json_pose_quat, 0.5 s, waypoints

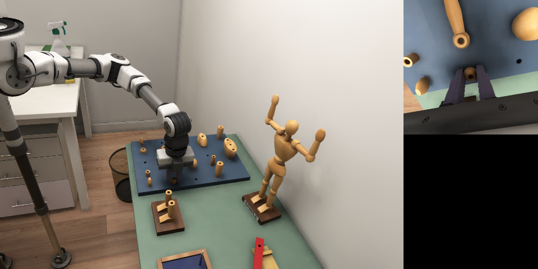R 665 -24 792, 0 0 -100, 99 16 0, 21. Base. Camera 600 -674 1457, 17 80 -58, 99 -13 11
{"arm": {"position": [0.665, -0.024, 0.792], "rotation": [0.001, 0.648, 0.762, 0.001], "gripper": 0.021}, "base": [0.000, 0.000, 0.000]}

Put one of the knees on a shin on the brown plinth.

{"arm": {"position": [0.665, -0.028, 0.822], "gripper": 0.000}}
